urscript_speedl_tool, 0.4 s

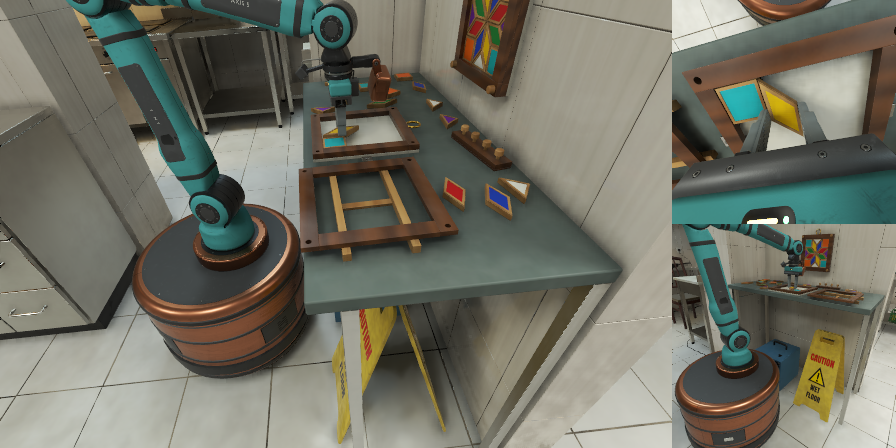R -9 335 803, 0 100 0, -8 0 100, 39. Camera 1232, -4 63 78, 100 6 0

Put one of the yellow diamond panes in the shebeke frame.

speedl(in_tool([0.000, 0.001, 0.004, 0.01, -0.02, 0.00]), a=5)
rq_move(138)
